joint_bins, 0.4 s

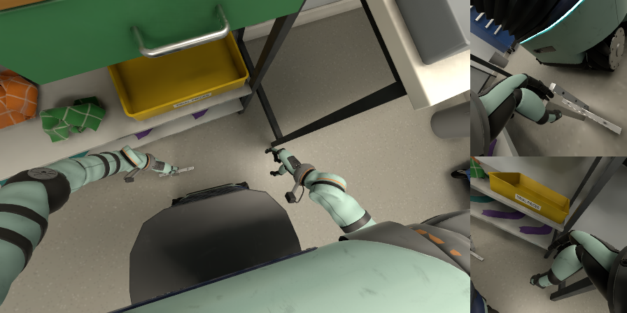R joints -23 29 -10 132 28 -36 33, 296 -218 423, 0 34 -94, 100 1 0, 40, tips 12 3 104, 12 76 105, 5 37 62. L joints 63 27 -111 41 -24 36 26, 364 158 168, 0 0 -100, 41 91 0, 27, tips 12 -20 104, 17 -59 105, 3 -59 105. Torso joints 6. Base. Head -15 55. Camera 308 -19 1010, 5 -15 -99, -22 -97 13

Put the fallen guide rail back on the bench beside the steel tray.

128 128 128 128 128 128 128 127 128 128 128 128 128 128 128 128 128 133 137 125 147 129 118 136 86 128 128 128 128 128 128 128 128 128 128 128 128 128 128 128
